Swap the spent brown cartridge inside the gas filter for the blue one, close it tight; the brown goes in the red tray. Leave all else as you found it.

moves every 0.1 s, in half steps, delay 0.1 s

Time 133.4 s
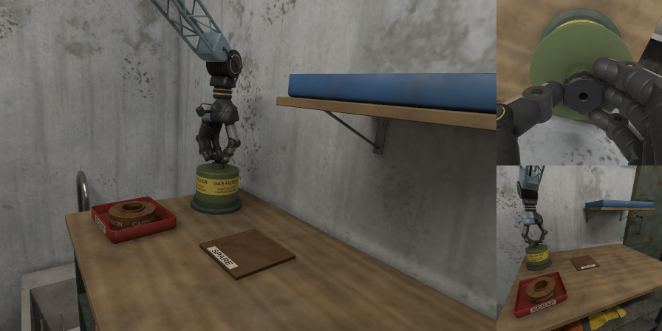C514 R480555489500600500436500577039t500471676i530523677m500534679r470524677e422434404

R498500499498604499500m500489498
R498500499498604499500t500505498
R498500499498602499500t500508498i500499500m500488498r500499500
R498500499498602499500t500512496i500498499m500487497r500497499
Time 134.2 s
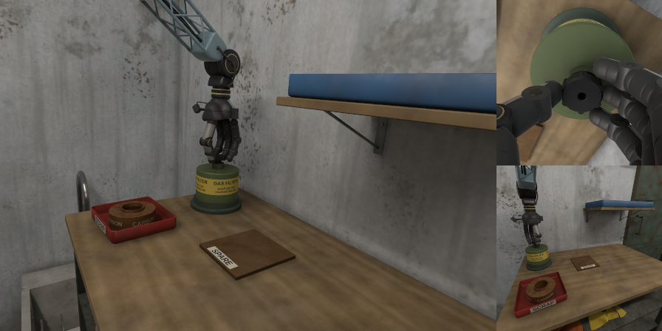C514 R479555489500600500567500574039t500471676i530522676m500533679r470523677e409433414

R499500502498598499500t500510497i500500501m500488498r500501500
R499500502498598499500t500508498i500501501m500489498
R500500503500598500500t500507498i500502501m500490498r500502500
R500500503500598500500t500506498
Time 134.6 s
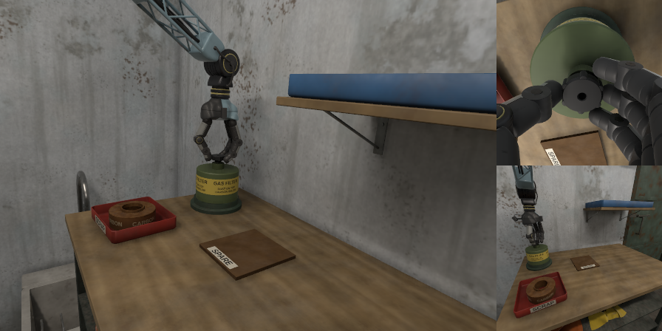C514 R479555490500600500597500524039t500471676i530522677m500533679r470523677e405434417

R502500501500598500500t500505498i500502500r500502500
R502500501498598499500
R502500501498598499500t500507498m500489497
R502500501498598499500t500510497i500499500m500489497r500499500
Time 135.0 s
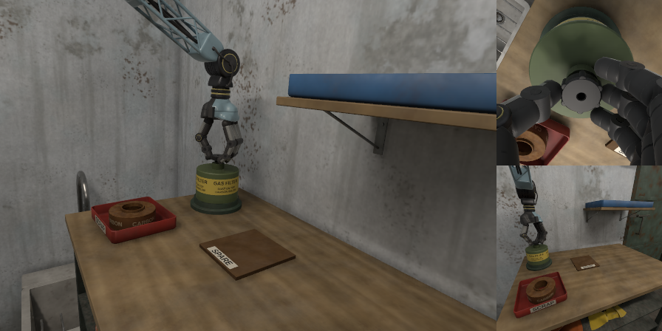C514 R479555490500600500586500450040t500470676i530524677m500532679r470525677e399437423

R502500501500598500500t500512497i500498500m500488497r500498500
R502500501500598500500m500487497e474518523
R502500501500598500500r500498500
R502500501498598499500t500510497m500488498r500499500
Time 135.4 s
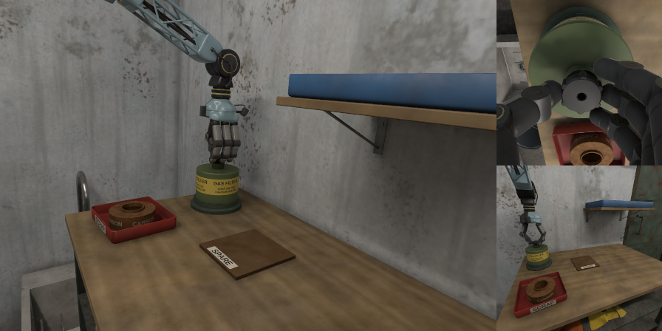C514 R479555491500600500543500410039t500471676i530522677m500533679r470524677e396439426

R503500500498598499500t500508498m500489498r500501500
R504500498498598499500t500507498i500501500
R503500500500578500500t500506498i500502500m500490497
R501500498500542500500t500505499m500490498r500501501
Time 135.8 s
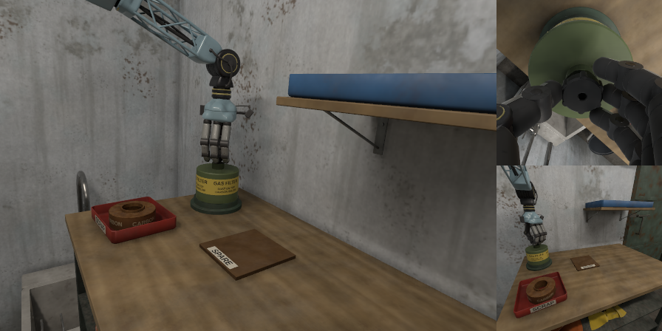C514 R479555491500600500478500403039t500471676i530522677m500533679r470524677e391443430

hold
Rt500506498m500488497
hold
Rt500507498i500499500
hold
Rt500504499m500494499
Rt500500501i500501500m500500501
R500502500t500499500m500501500r500501500
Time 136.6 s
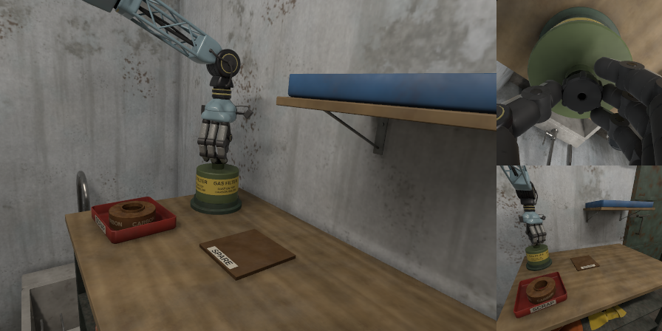C514 R480555491500600500468500405040t500470676i530523677m500534679r470525678e390444431

Rt500499500i500502500
Rt500499499i500502500m500501499r500502500
Rt500499500i500502500r500502500
R501498498500480500500t500494500i500506500m500505500r500506500
R500498497500444500500t500491500i500511501m500507500r500511500
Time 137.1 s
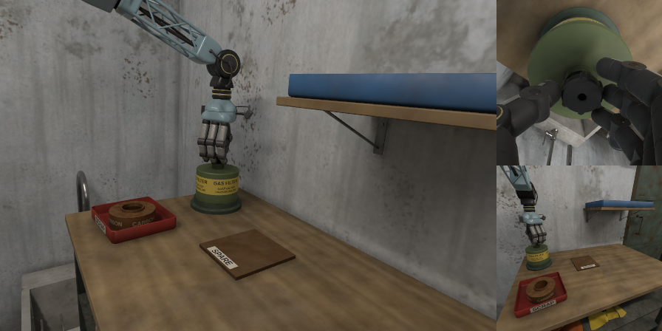C514 R480555491500600500468500405043t500469676i530525677m500535679r470526678e390444431

R500498497502414501500t500490500i500512501m500507500r500512500
R497498498502404501500t500493500i500509501m500504499e516482484
R498498499502402501500m500500499
R498500499500402500500i500503500
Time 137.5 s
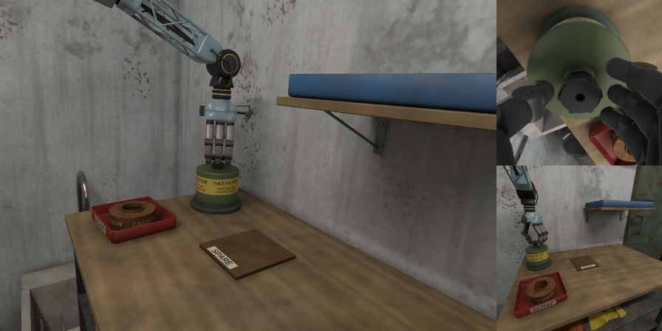C514 R479555490500600500525500403059t500459676i530538678m500542678r470539678e394440427

R500500497500402500500m500498500
R498498499502402501500i500501500
R498498499502402501500
R498500499502402501500
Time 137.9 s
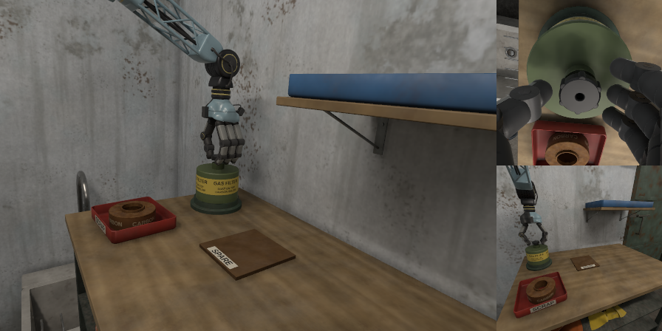C514 R479555490500600500575500434059t500459676i530539678m500540678r470539678e397438424

R501500498500402500500
R501498498500402500500
R501498498502402501500
R500500497500404503500
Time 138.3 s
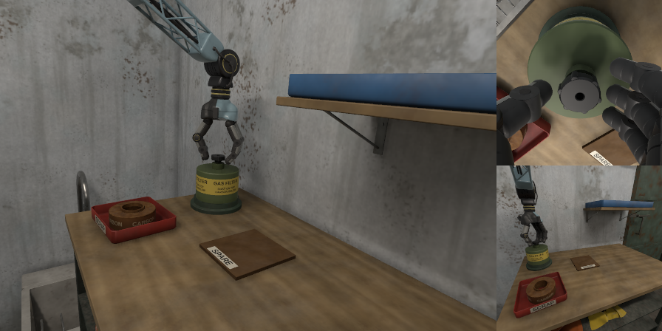C514 R479555490501600500600499496058t500459676i530539678m500540678r470539678e403435420

R500500497502402501500
R500500500500400500500
R501498498500398500500e524496480
R501500498499398502500
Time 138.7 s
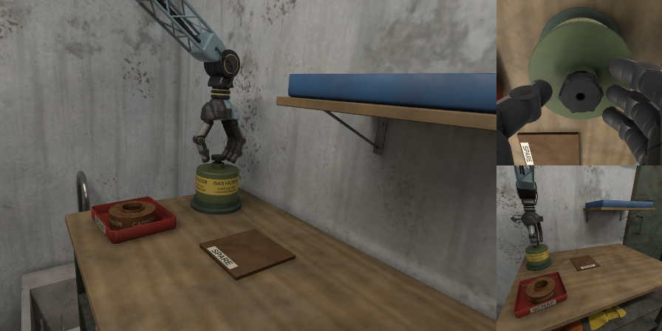C514 R479555490500600500574500567058t500459676i530539678m500540678r470539678e409433414

R501500498500398503500
R501500498502398501500
R503500500502398501500
R501500498502398501500
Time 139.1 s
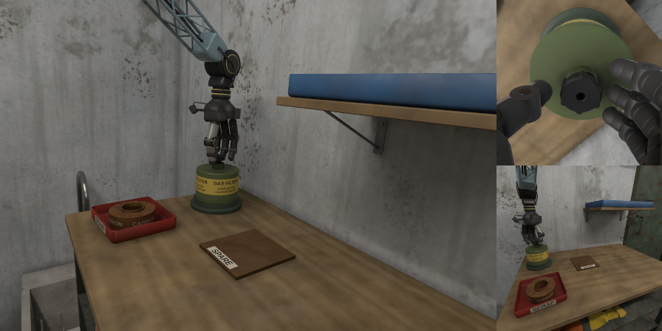C514 R479555489500600500512500599058t500459676i530539678m500540678r470539678e415433409

R502500501500398500500
R503500500500398500500
R500498500500398500500
R500500500500400503500
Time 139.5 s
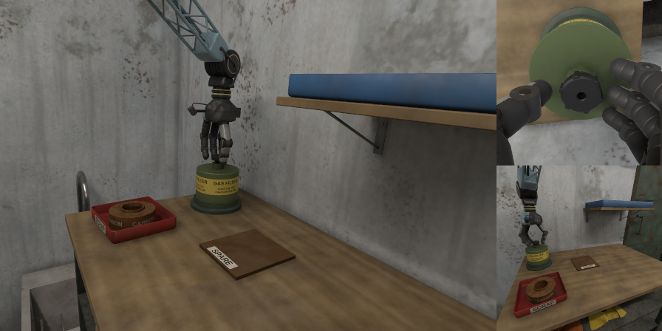C514 R480555490500600500444500583058t500459676i530539678m500540678r470539678e421434404

R500500500500400503500
R502500501502402501500
R499500502502402501500e522506483
R500500500500402500500
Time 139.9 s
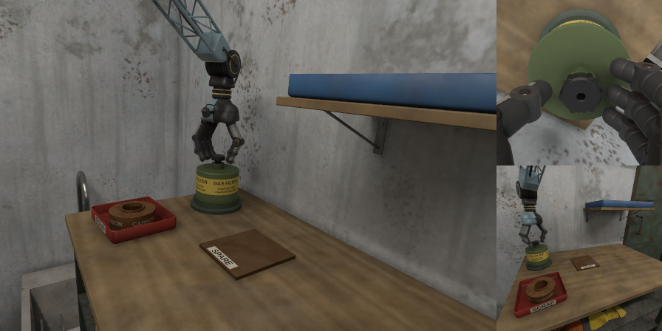C514 R480555490500600500404500529058t500459676i530539678m500540678r470539678e427435400

R500500500500402500500
R502502501500406500500
R500500500502434501500
R500500500502470501500
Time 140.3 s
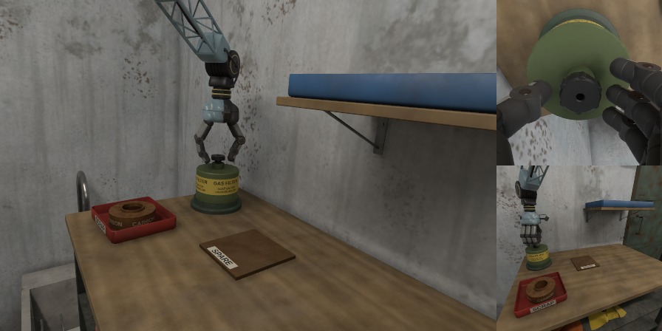C514 R480555490500600500407500464058t500459676i530539678m500540678r470539678e431437397

R500500500500494500500
hold
hold
hold
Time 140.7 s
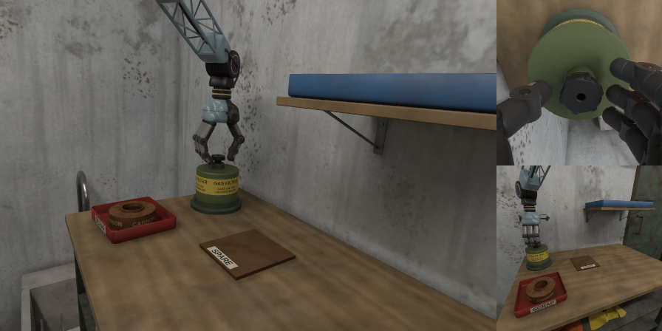C514 R480555490500600500409500458058t500459676i530539678m500540678r470539678e431438397

Rt500501500i500499500m500499500
Rt500505500i500496500m500496500r500496500
Rt500508500i500492500m500492500r500493500
Rt500511500i500489500m500490500r500489500
Rt500502500i500499500m500499500r500499500
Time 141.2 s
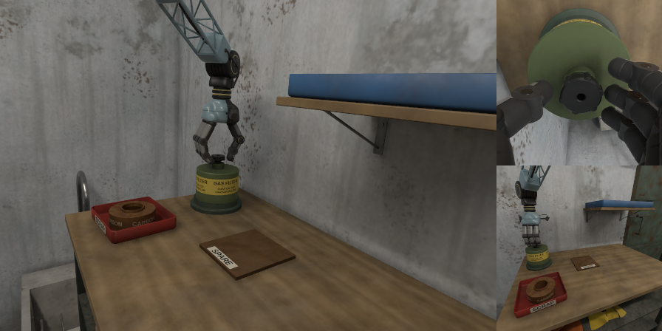C514 R480555490500600500409500458049t500463676i530535678m500535678r470535678e431438397

Rt500509498i500497499m500496499r500497499
Rt500517494i500493498m500491498r500494498
Rt500529489i500484496m500483496r500484496
R498498499500502500500t500526490m500483496
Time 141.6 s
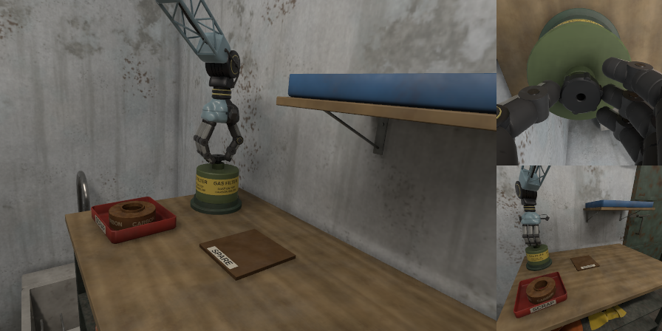C514 R480555490500600500409500458040t500470675i530530677m500533678r470531677e431438397

R497498498500530500500t500524491i500490497m500481495r500490498
R498498496500566500500t500521493i500496500r500496500
R498498496500592500500t500517495i500500501m500482496r500500501
R498498496498598499500t500514496i500502501m500485497r500503501
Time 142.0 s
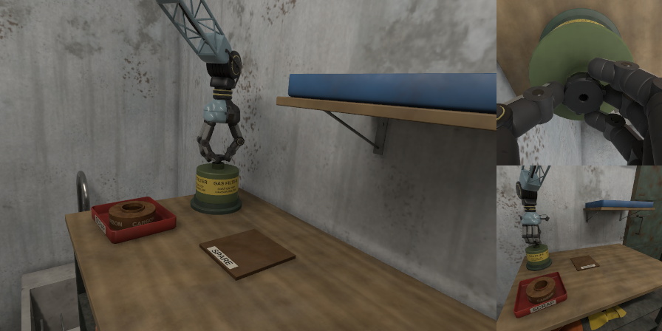C514 R481555490500600500401500485037t500474674i530517674m500534678r470517674e429437399

R497498498498600499500t500510497i500504501m500487498r500505502
R497498498500600497500t500507498i500505502m500488498r500506502
R497498498500600497500t500504499i500506502m500490498r500505502
R496500499498598499500t500503499r500504501
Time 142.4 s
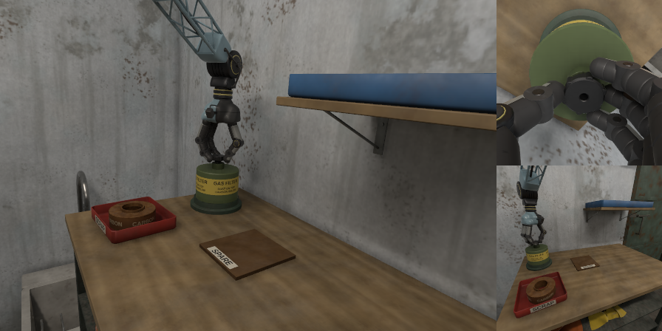C514 R480555489500600500410500543038t500473675i530520676m500534678r470521676e425435402

R496500499498598499500t500503499m500491498
R496500499500600500500i500502500m500490498r500502500
R498500499501602498500t500506498i500501500m500490498r500501500
R498500499498602499500t500508498i500499500m500489498r500499500
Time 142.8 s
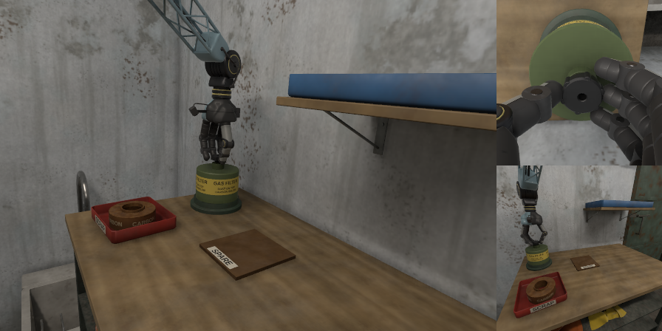C514 R480555489500600500466500594039t500471675i530524677m500533678r470525677e418433407

R498498499498602499500t500510498
R497500500498602499500t500510497r500498499
R497500500498604499500i500498500m500488498r500498500
R499500502498602499500t500508498i500499500m500489498r500499500
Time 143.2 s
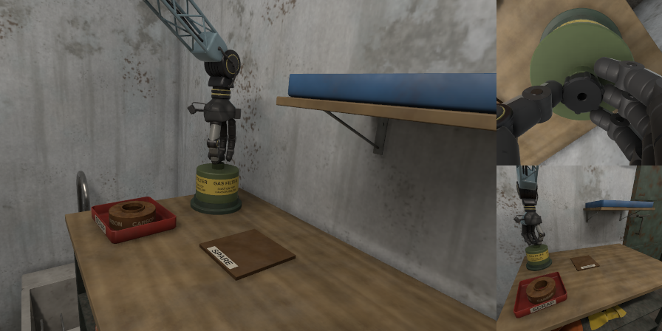C514 R479555489500600500535500593038t500472675i530523677m500533679r470524677e412433412

R499500502500600500500t500507498
R499500502500600500500t500506498i500501500m500490498r500501500e466506527
R499500502498600499500t500505498i500502500m500491498r500502500
R500500503498598499500t500504499
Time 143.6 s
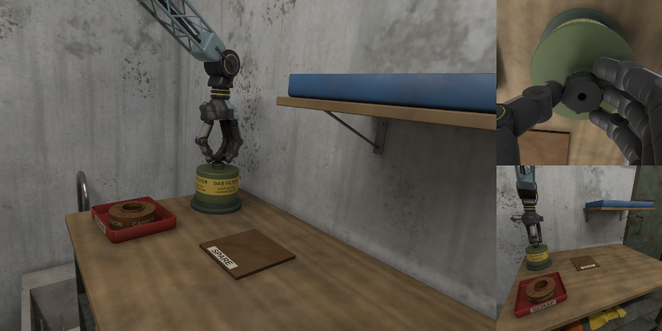C514 R479555490499600500588500548038t500472676i530523677m500533679r470524677e406434417

R502500501498598499500
R502500501498598499500t500506499m500490498
R500500503498598499500t500509498i500499500m500490498r500499500
R502500501500598500500
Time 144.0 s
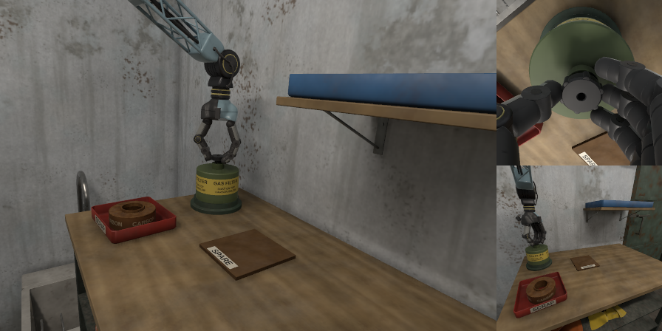C514 R479555490500600500598500483038t500471676i530524677m500532678r470525677e401436421

R502500501501598498500
R502500501498598499500t500507498
R502500501498598499500t500507498m500491498
R502500501498598499500t500506498i500501500m500491498r500501500
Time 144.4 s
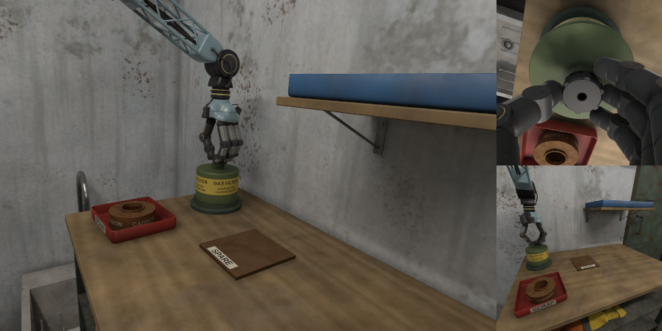C514 R479555490500600500572500430038t500471676i530523677m500532679r470524677e397438424

R503500500500598500500t500505498m500492498
R503500500500598500500t500504499
R503500500498598499500t500505499m500491498e475522521
R503500500498594499500t500507498m500490497
